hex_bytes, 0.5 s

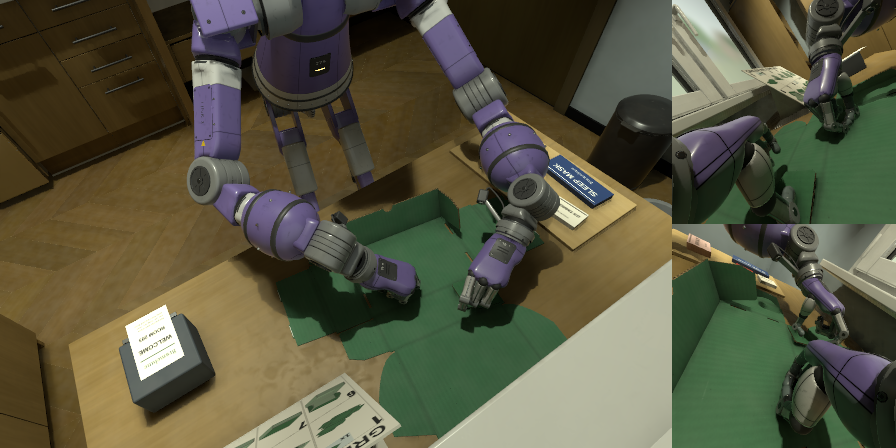R 54 727 372, 3 100 5, 99 -3 -12, 0, tips 18 43 103, 20 54 104, 6 45 63, -10 43 56. L 184 699 334, -27 91 -32, 52 42 74, 33, tips 15 -14 109, 15 -80 110, 6 -44 74, -10 -40 66. Base. Camera 722, -7 79 60, 100 9 0

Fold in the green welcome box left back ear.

800800800800800800FFF80080080080080080080080080080080080079C806660800800800A4D81E8087FB800800800800800800800800800800800800
